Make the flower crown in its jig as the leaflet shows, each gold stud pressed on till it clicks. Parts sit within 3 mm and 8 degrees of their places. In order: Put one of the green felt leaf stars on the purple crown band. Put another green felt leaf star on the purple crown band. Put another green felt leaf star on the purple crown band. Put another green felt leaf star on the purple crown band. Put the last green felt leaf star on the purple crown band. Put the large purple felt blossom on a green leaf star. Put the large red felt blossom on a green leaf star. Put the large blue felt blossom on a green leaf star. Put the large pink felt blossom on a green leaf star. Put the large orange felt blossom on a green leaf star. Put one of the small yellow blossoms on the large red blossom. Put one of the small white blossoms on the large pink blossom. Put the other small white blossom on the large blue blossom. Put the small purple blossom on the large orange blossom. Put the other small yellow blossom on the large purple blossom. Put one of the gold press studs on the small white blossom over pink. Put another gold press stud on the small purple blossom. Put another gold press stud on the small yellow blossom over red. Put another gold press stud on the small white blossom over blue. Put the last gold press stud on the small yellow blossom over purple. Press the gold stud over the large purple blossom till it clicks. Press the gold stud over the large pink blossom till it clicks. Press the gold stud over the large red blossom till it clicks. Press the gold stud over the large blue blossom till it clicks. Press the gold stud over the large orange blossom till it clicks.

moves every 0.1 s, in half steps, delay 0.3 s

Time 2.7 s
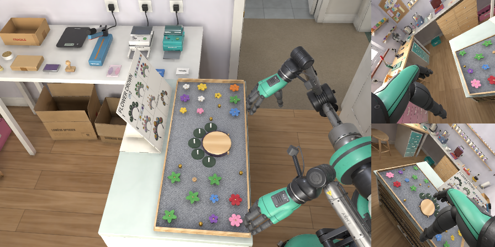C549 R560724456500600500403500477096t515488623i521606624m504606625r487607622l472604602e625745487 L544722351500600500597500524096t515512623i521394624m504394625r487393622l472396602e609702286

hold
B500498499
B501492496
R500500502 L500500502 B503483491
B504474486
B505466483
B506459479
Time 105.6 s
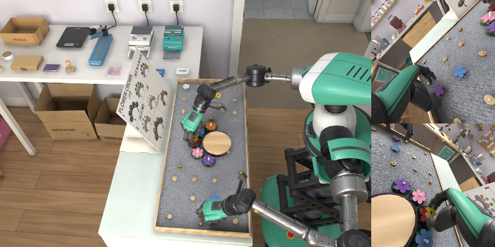C549 R492787474500600500432500427024t516526624i524564625m507565625r490543556l478542551e568763544 L508787381501600500597500476051t514487624i524420625m506420626r490460566l479461559e606746333

R500506500
R500506500
R500506500
hold
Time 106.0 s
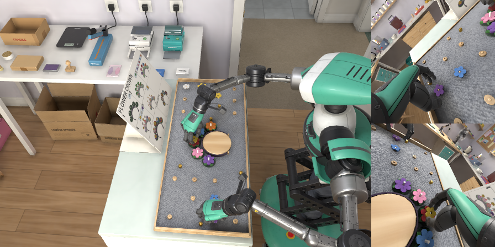C549 R492789474500600500432500427024t516526624i524564625m507565625r490543556l478542551e568763545 L508787381500600500597500476051t514487624i524420625m506420626r490460566l479461559e606746333

hold
hold
Rt501510498i499495499m500496499
Rt500502500i500499500m500499500
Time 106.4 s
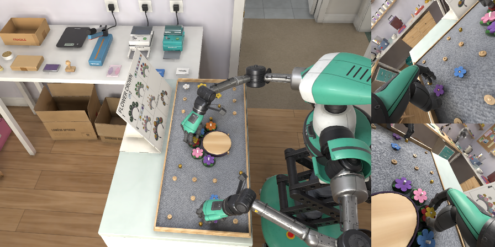C549 R492790474500600500432500427024t516526624i524564625m507565625r490543556l478542551e568764545 L508787381501600500597500476051t514487624i524420625m506420626r490460566l479461559e606746333

Rt500499500i500501500m500501500
Rt500499500i500501500m500501500
Rt500498500i500502500m500502500
Rt500498500i500503500m500503500
Rt500493500i500508500m500508500r500499502l500499501
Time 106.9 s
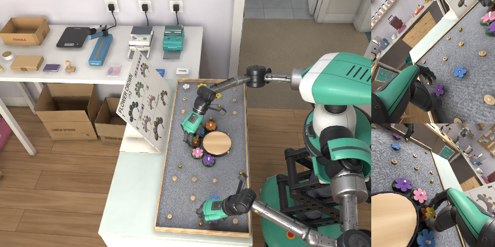C549 R492790474500600500432500427027t515524625i524565625m507566625r490543556l478542551e568764545 L508787381501600500597500476051t514487624i524420625m506420626r490460566l479461559e606746333

Rt500494500i500509500m500508500r500497503l501498505
Rt500497500r500498506l500499503
Rr500499504l501499505
Rr500500503l501499504
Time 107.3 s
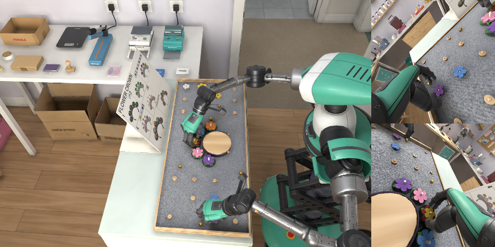C549 R492790474500600500432500427037t515519625i524571626m507572626r490542557l478541552e568764545 L508787381500600500597500476051t514487624i524420625m506420626r490460566l479461559e606746333

Rr500500502
R502496502r500500502l500499502
R502484502r500500502l500500502
R503468510r500500502
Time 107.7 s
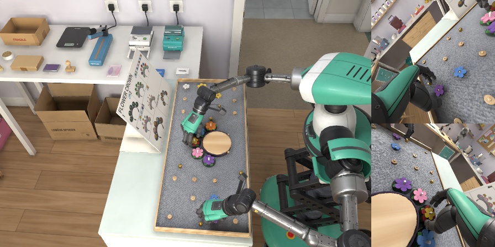C549 R492790474500600500432500427043t515518625i524576625m507576626r490540562l479539557e568764545 L508787381501600500597500476051t514487624i524420625m506420626r490460566l479461559e606746333

R506452534500504500500r500500502
R509450562500506500500
R513466587500508500500
R516482603500508500500
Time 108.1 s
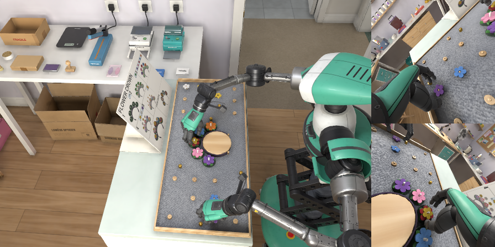C549 R492785476500600500431500427043t515518625i524576625m507576626r490540565l478539560e568763545 L508787381501600500597500476051t514487624i524420625m506420626r490460566l479461559e606746333

R516494609500508498500e544498564
R516500607500508498500e547496559
R516500607500508500500
R516498607500508500500
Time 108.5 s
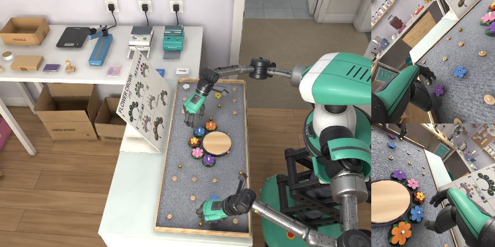C549 R495779495499600500427499432043t515518625i524576625m507576626r490540566l478539560e574761555 L508787381501600500597500476051t514487624i524420625m506420626r490460566l479461559e606746333

R516500609500508498500
R514502605500508498500
R513510597502508500500
R513518585502508500500
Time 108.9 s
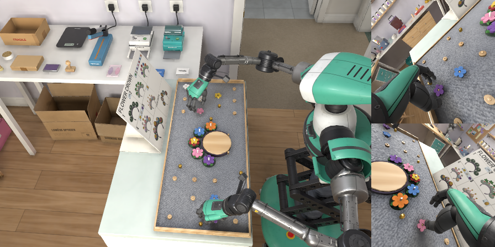C549 R499779518500600499423499436043t515518625i524576625m507576626r490540566l478539560e584761567 L508787381501600500597500476051t514487624i524420625m506420626r490460566l479461559e606746333

R510530566500506500500
R507536546500504500500
R503538524500504498500e519502511
R501532510
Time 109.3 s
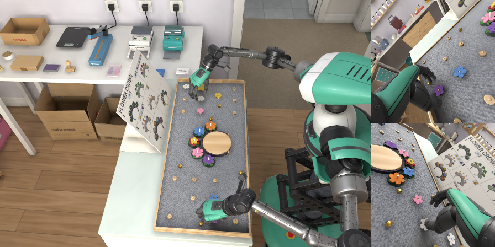C549 R502782538500600500420500441043t515518625i524576625m507576626r490540566l478539560e594761575 L508787381500600500597500476051t514487624i524420625m506420626r490460566l479461559e606746333

R500528502
R502524500
R502518500
R500512500
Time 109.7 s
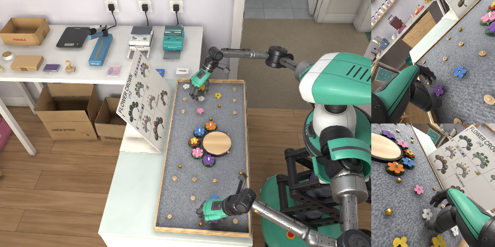C549 R502789543500600500418500442043t515518625i524576625m507576626r490540566l478539560e598762577 L508787381501600500597500476051t514487624i524420625m506420626r490460566l479461559e606746333

hold
R500502500
hold
hold
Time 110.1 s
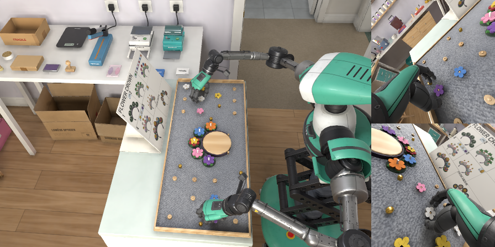C549 R502793543500600500418500442043t515518625i524576625m507576626r490540566l478539560e599763577 L508787381500600500597500476051t514487624i524420625m506420626r490460566l479461559e606746333

hold
Rt500505500i500496500m500496500
Rt500506500i500495500m500494500
Ri500495500
Rt500505500i500494500m500494500
Rt500505500i500494500m500494500
Rt499500500i499494500m500494500
Ri499494500m500494500
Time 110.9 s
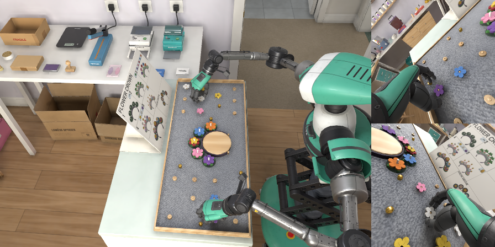C549 R502793543500600500418500442033t515523625i524571625m507570626r490540566l478539560e599763577 L508787381501600500597500476051t514487624i524420625m506420626r490460566l479461559e606746333

R500500500t500506499i499498499m500498499
Rt501514497i500498499m500498498r500501498l501500498
Rt502519495i499496498m499496497r500500497
R500496500i499493498m499494497r500500497l501500497
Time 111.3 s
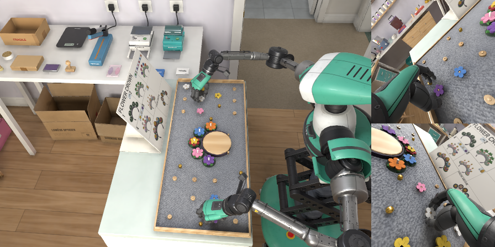C549 R502793543500600500418500442027t515523625i524565626m507564626r490540566l478539560e599763577 L508787381500600500597500476051t514487624i524420625m506420626r490460566l479461559e606746333

R500482500r500500497
R500464494i499492498m500494498r500500497l501500497
R499442474500496502500t501514497r500500497
R497436448500494500500i498491498r500500497l500500498
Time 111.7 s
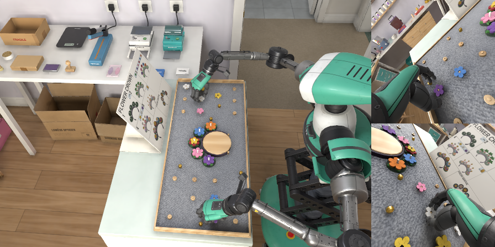C549 R503793543501600500418500442023t515527624i524566625m506564625r490540563l479539558e599763577 L508787381500600500597500476051t514487624i524420625m506420626r490460566l479461559e606746333

R494450420500494500500r500501497l500500498
R493472400502494500500
R492488390502492500500l500501498
R492496388500492500500e452500461
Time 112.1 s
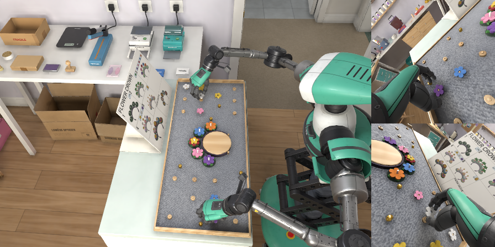C549 R502783537500600500420500440022t515527624i524567626m506563625r490540560l479539554e595761576 L508787381500600500597500476051t514487624i524420625m506420626r490460566l479461559e606746333

R492500388498492500500r499501499e454498458
R492498388500494500500
R492498388500494500500i499491497m500496499r500501499l500501499
R492500388500492502500
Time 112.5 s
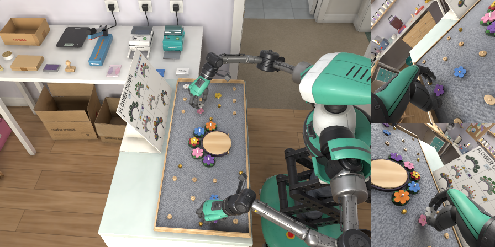C549 R500779515500600500423500436023t515527624i524567626m506563625r490541557l479540552e585761568 L508787381501600500597499476051t514487624i524420625m506420626r490460566l479461559e606746333

R492500390500492502500
R492498392500494500500r499502499
R492500396498494500500
R495504404498494502500e471492442
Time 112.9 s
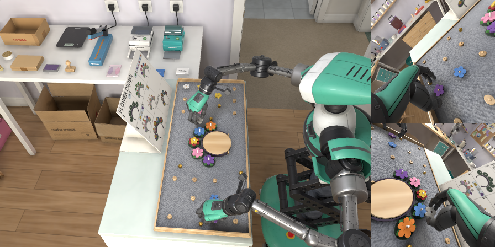C549 R498779491500600500426500432022t515527624i524566625m506564625r490542556l478541551e575761557 L508787381500600500597500476051t514487624i524420625m506420626r490460566l479461559e606746333

R494510420500494502500
R497516438
R498524460
R499528478498498502500
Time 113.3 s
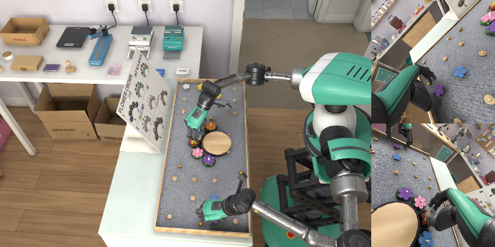C549 R496779469500600500430500429022t515528624i524566625m506564625r489543556l478541551e567760543 L508787381501600500597499476051t514487624i524420625m506420626r490460566l479461559e606746333

R500524492
R500516500
R500506502500500500500
hold
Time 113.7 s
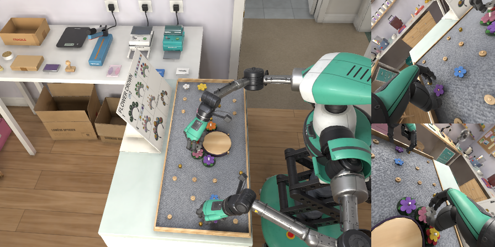C549 R495784459500600500431500428022t515528624i524566625m506564625r489543556l478541551e564761536 L508787381501600500597499476051t514487624i524420625m506420626r490460566l479461559e606746333

hold
hold
hold
hold
R500502502
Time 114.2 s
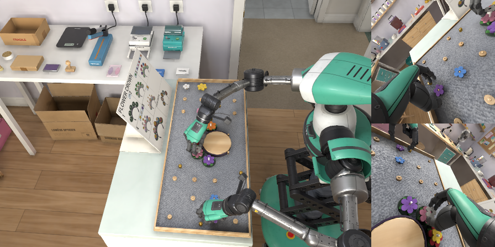C549 R495786459500600500431500427022t515528624i524566625m506564625r489543556l478541551e565762536 L508787381501600500597500476051t514487624i524420625m506420626r490460566l479461559e606746333

R502504504
R502504504
R502504502
R500504500
R500504500
R500506500
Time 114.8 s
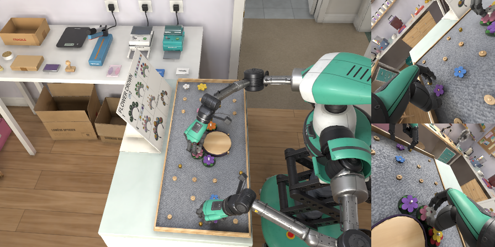C549 R495787460500600500431500427022t515528624i524566625m506564625r489543556l478541551e565762537 L508787381501600500597500476051t514487624i524420625m506420626r490460566l479461559e606746333

R502506500
R502506500500502500500
R500506500500506500500
R500506500500506500500
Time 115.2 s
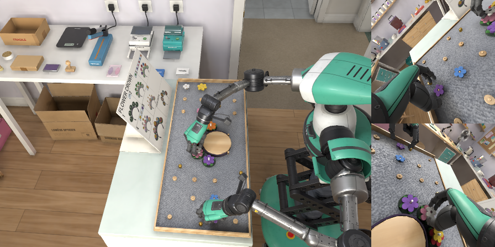C549 R495788460500600500431500427022t515528624i524566625m506564625r489543556l478541551e565763537 L508787381501600500597500476051t514487624i524420625m506420626r490460566l479461559e606746333

R500504500500504500500
R500502500500502500500
hold
hold
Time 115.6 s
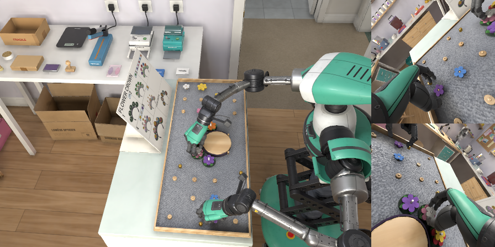C549 R495790460500600500429500429022t515528624i524566625m506564625r489543556l478541551e565764537 L508787381500600500597500476051t514487624i524420625m506420626r490460566l479461559e606746333

Rt502512497
Rt501505499i499496499m500498499
Rt500499500i500501500m500501500
hold
Rt500499500i500502500m500502500
Rt500498500i500502500m500502500
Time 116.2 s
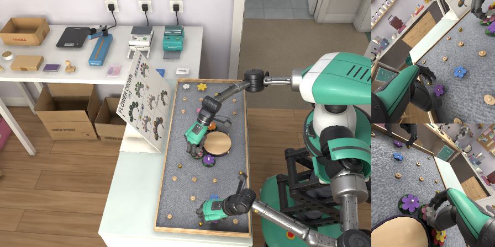C549 R495790460500600500429500430023t515527624i524566625m505564625r489543556l478541551e565764537 L508787381501600500597500476051t514487624i524420625m506420626r490460566l479461559e606746333

Rt500496500i500504500m500504500
Rt500493500i499508500m500509500r500498504l500500503
Ri499505500r500499503l500499503
Rm501505500r500498506l501498506
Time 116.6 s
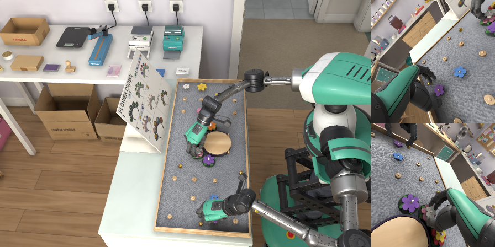C549 R495790460500600500429500430028t515525625i525569625m505567625r489543556l478541551e565764537 L508787381501600500597500476051t514487624i524420625m506420626r490460566l479461559e606746333

Rr500499504
Rr500500504l500500503
Rr500500502l500500502
R500490500r500500502
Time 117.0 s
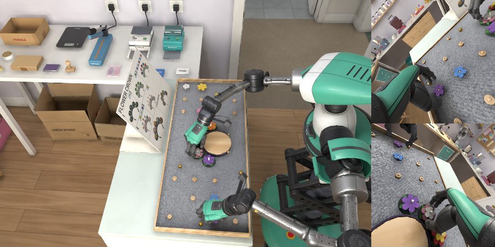C549 R495790460500600500429500430041t514519625i524575625m506575625r490541561l478540556e565764537 L508787381501600500597500476051t514487624i524420625m506420626r490460566l479461559e606746333

R500476502500502500500r500500502
R499458522500508500500r500500502l501500501
R497446548500516500500r500499501
R492454579500522500500
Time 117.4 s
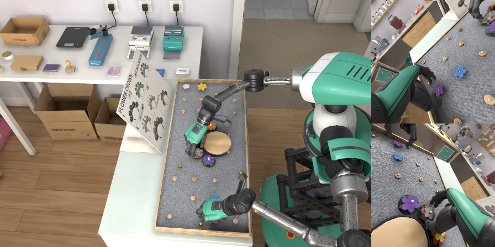C549 R495789460500600500429500430042t514518625i524575625m506575625r490541564l478539559e565763537 L508787381501600500597499476051t514487624i524420625m506420626r490460566l479461559e606746333

R490474601500524500500e523486559
R488492611500524498500e530494564
R488496611500524500500e531498560
R488500611500526500500e533502554
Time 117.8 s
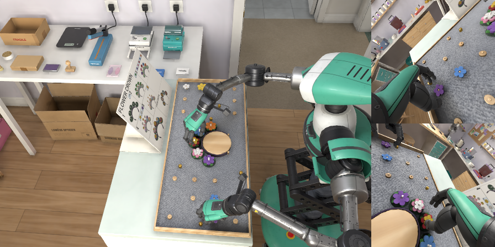C549 R494779472499600500420499440042t514518625i524575625m506575625r490540566l479539559e566760542 L508787381500600500597500476051t514487624i524420625m506420626r490460566l479461559e606746333

R488498611500526500500e535498550
R488500611500526498500
R488500611500524500500
R488500611502524500500
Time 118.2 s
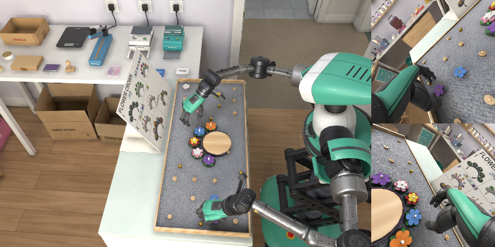C549 R491779496499600500410499455042t514518625i524575625m506575625r490540566l479539559e573759555 L508787381500600500597500476051t514487624i524420625m506420626r490460566l479461559e606746333

R488500611502526500500
R488500611500526500500
R488500611500526500500
R486498611500524500500e523488523
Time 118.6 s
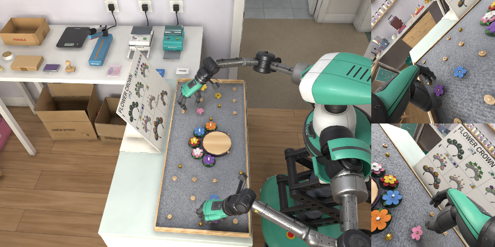C549 R489779519500600500404500472042t514518625i524575625m506575625r490540566l479539559e581759564 L508787381501600500597500476051t514487624i524420625m506420626r490460566l479461559e606746333

R486500611500524500500
R488504605500524500500
R489510597500524500500
R490520581502520500500
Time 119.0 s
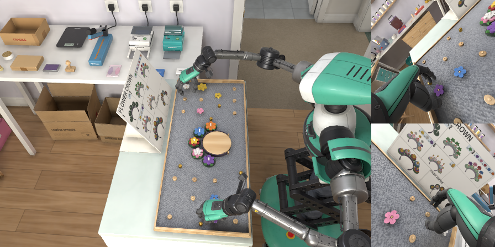C549 R487779543500600500400500491042t514518625i524575625m506575625r490540566l479539559e586758570 L508787381501600500597500476051t514487624i524420625m506420626r490460566l479461559e606746333

R493532562502516500500
R496538538500512500500
R499536520500508500500
R500532506
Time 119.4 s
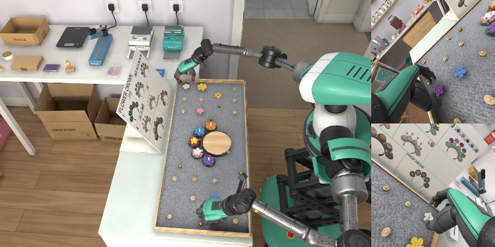C549 R485782562500600500400500507042t514518625i524575625m506575625r490540566l479539559e589757572 L508787381500600500597500476051t514487624i524420625m506420626r490460566l479461559e606746333

R500526500500502500500
R500522500
R500516500
R500510500
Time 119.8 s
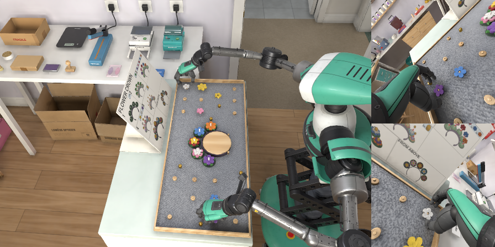C549 R484790566500600500401500511042t514518625i524575625m506575625r490540566l479539559e590760572 L508787381500600500597500476051t514487624i524420625m506420626r490460566l479461559e606746333

hold
hold
hold
hold
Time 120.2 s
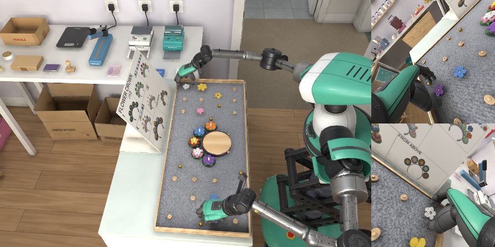C549 R484793567500600500401500512042t514518625i524575625m506575625r490540566l479539559e590761572 L508787381500600500597500476051t514487624i524420625m506420626r490460566l479461559e606746333

Rt501505500i500496500m500496500
Ri500495500m500495500
Rt500505500i500495500m500495500
Rt500505500i500495500m500495500
Rt500505500i500495500m500495500
Rt500505500i500495500m500495500
Rt500500499i500499500m500495500
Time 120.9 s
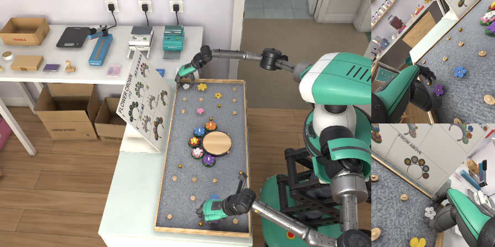C549 R484793566500600500401500512033t515523625i524570625m506570625r490540566l479539559e590761572 L508787381500600500597500476051t514487624i524420625m506420626r490460566l479461559e606746333

Rt500502500i500498500m500499500
Rt501508498i499496499m500498499
Rt501514497i499494498m500497498r500500497l500500497
R500496500l501500497
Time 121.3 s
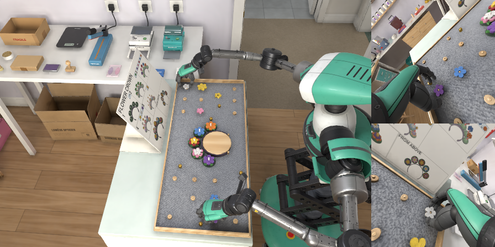C549 R484793566500600500401500512026t515525625i524567626m506565626r490540566l479539559e590761572 L508787381500600500597500476051t514487624i524420625m506420626r490460566l479461559e606746333

R500484500i499494498m500496498r500500497
R502466496500498502500r500500497l501501498
R505446478500486502500l500500498e496478502
R510436455502476500500t501511498r500500497l500500498
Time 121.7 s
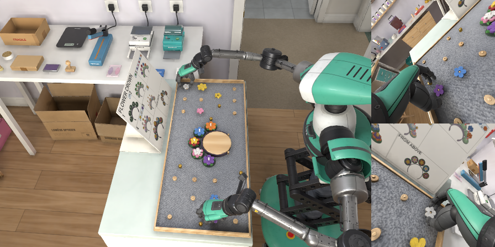C549 R484793566500600500401500512024t515526624i524567625m506565625r490540563l479539557e590761572 L508787381500600500597500476051t514487624i524420625m506420626r490460566l479461559e606746333

R516448427502470500500r500501497l500500498
R519472405500466500500
R520488397500464500500i499493499r500501498l500501498
R520496395500466500500t502513497m500495499r500501498l500501498
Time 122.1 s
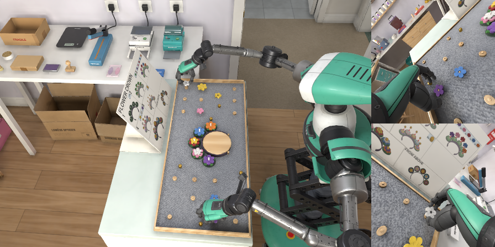C549 R485783562500600500400500503024t515527624i524567625m506564625r490540560l479540555e589757573 L508787381500600500597500476051t514487624i524420625m506420626r490460566l479461559e606746333

R520500395500466500500
R520500395500466498500i499492498r500501499l500501499e481502483
R522500395498466498500r500501499l500501499e479500481
R522498395498466500500
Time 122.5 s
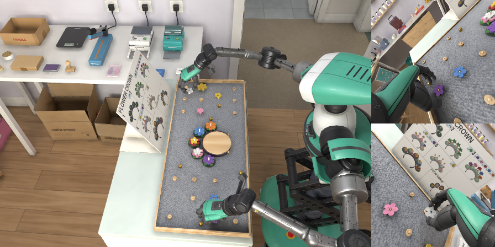C549 R489779541499600501402499478024t515527625i524567626m506565625r490541557l478541552e588758571 L508787381501600500597499476051t514487624i524420625m506420626r490460566l479461559e606746333

R520500395500466500500
R520500397500466500500
R519502403500468500500
R517504413500472500500
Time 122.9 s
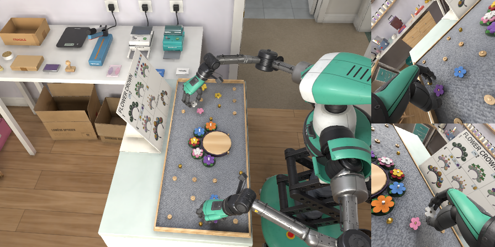C549 R493779518500600500411500455023t515527625i525567626m506564625r490542556l478542551e583759567 L508787381500600500597500476051t514487624i524420625m506420626r490460566l479461559e606746333

R514510429498476500500
R511518445498480500500
R506526466500488500500i498492498r500501500
R503526482500492500500
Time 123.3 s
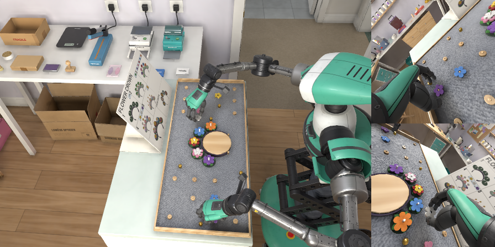C549 R497780497500600501424500435023t515527625i525567626m506564625r490542556l478542551e577761559 L508787381501600500597499476051t514487624i524420625m506420626r490460566l479461559e606746333

R502520494
R500514500
Re502498506
R500502500
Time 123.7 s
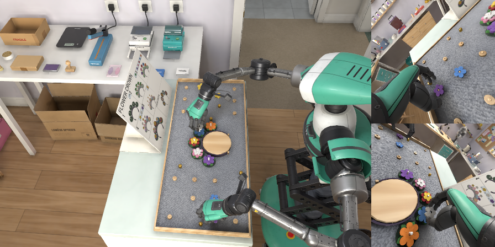C549 R498785489500600501431500427023t515527625i524567626m506564625r490543556l478542551e575764556 L508787381501600500597499476051t514487624i524420625m506420626r490460566l479461559e606746333

hold
hold
hold
L500500500
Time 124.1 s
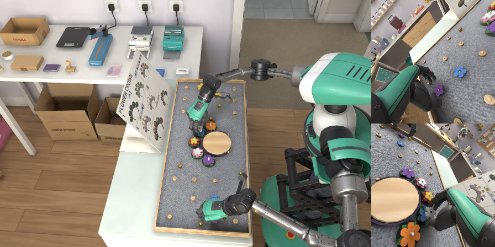C549 R498787489500600500432500427023t515527625i524567626m506564625r490543556l478542551e575764556 L508787381501600500597499476051t514487624i524420625m506420626r490460566l479461559e606746333

R502502502 L500504502500500502500
R502504502 L500510502
R500504502 L500512500
R500504502 L500510500
R500506500 L500510500
